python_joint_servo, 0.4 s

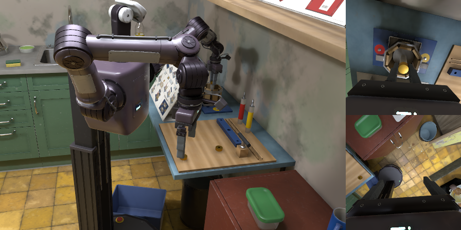R joints -6 143 24 108 -81 54 128, 405 -311 344, 0 0 -100, 0 -100 0, 110. L joints 132 39 108 70 55 45 10, 298 720 145, 0 0 -100, 61 -79 0, 27. Torso joints 726. Base. Camera 586 -1090 842, -25 85 -46, 95 30 5
right.servo_j([-0.097, 2.500, 0.425, 1.883, -1.406, 0.940, 2.228])
right.gripper.move(0.110)
left.servo_j([2.308, 0.675, 1.890, 1.216, 0.951, 0.790, 0.169])
left.gripper.move(0.027)
torso.move(0.726)
base.move(0.000, 0.000, 0.000)

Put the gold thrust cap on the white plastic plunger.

left.servo_j([2.297, 0.678, 1.896, 1.218, 0.947, 0.780, 0.166])
left.gripper.move(0.016)
